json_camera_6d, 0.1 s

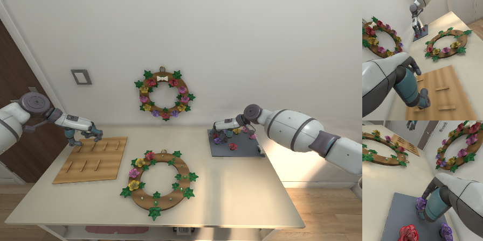R 212 111 874, -13 75 65, -92 -33 20, 22, tips 21 28 153, 22 87 154, 9 54 91. L -439 107 717, 0 79 62, -94 21 -27, 31, tips 24 -23 135, 24 -93 136, 8 -55 93. Base. Head 0 38. Camera 668, 0 -79 -62
{"right": {"position": [0.212, 0.111, 0.874], "rotation": [-0.362, 0.575, -0.734, -0.923, -0.329, 0.197], "gripper": 0.022, "thumb": [0.021, 0.028, 0.153], "index": [0.022, 0.087, 0.154], "middle": [0.009, 0.054, 0.091]}, "left": {"position": [-0.439, 0.107, 0.717], "rotation": [0.346, 0.578, -0.739, -0.938, 0.212, -0.273], "gripper": 0.031, "thumb": [0.024, -0.023, 0.135], "index": [0.024, -0.093, 0.136], "middle": [0.008, -0.055, 0.093]}, "base": [0.000, 0.000, 0.000], "head": [0.000, 0.665]}

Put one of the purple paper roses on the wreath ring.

{"right": {"position": [0.207, 0.090, 0.853], "rotation": [-0.386, 0.575, -0.721, -0.914, -0.346, 0.213], "gripper": 0.021, "thumb": [0.021, 0.029, 0.153], "index": [0.022, 0.085, 0.154], "middle": [0.009, 0.054, 0.091]}, "left": {"position": [-0.439, 0.107, 0.716], "rotation": [0.346, 0.579, -0.739, -0.938, 0.212, -0.273], "gripper": 0.030, "thumb": [0.024, -0.023, 0.135], "index": [0.024, -0.093, 0.136], "middle": [0.008, -0.055, 0.093]}, "base": [0.000, 0.000, 0.000], "head": [0.000, 0.665]}
